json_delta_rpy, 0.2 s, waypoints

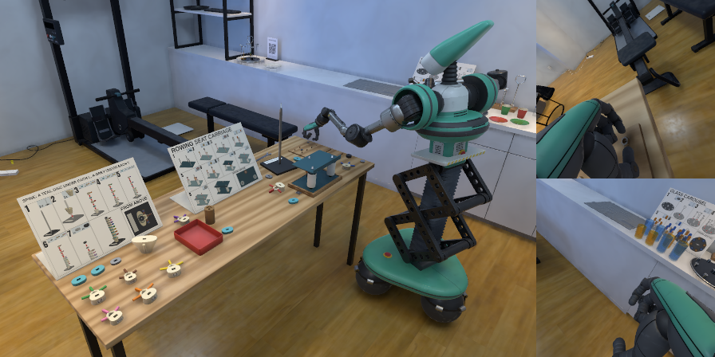R 547 -363 169, 27 22 -94, 64 -77 1, 34, tips 16 13 110, 15 80 110, 6 44 74, -10 40 66, -21 39 60. L 685 275 24, -1 0 -100, -87 -49 1, 11, tips 17 -28 107, 17 -66 108, 7 -44 74, -10 -40 66, -21 -39 59. Base. Camera -1009 1512 940, 76 -43 -49, -49 -87 1

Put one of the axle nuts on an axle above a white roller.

{"right": {"position": {"x": -0.1, "y": 0.0, "z": 0.0}, "thumb": {"thumb_x": 0.0, "thumb_y": 0.1, "thumb_z": 0.0}, "index": {"index_x": -0.1, "index_y": -0.1, "index_z": -0.1}, "middle": {"middle_x": 0.2, "middle_y": -0.1, "middle_z": 0.4}, "ring": {"ring_x": -0.1, "ring_y": 0.1, "ring_z": -0.7}, "little": {"little_x": -0.4, "little_y": -0.1, "little_z": -0.6}}, "left": {"position": {"x": 1.2, "y": -0.7, "z": -0.6}, "rotation": {"roll": 0.0, "pitch": -0.1, "yaw": 0.0}, "index": {"index_x": -0.1, "index_y": 0.3, "index_z": 0.0}, "middle": {"middle_x": 0.0, "middle_y": -0.1, "middle_z": -0.7}, "ring": {"ring_x": -0.1, "ring_y": 0.0, "ring_z": -0.1}, "little": {"little_x": 0.4, "little_y": 0.0, "little_z": 0.1}}}
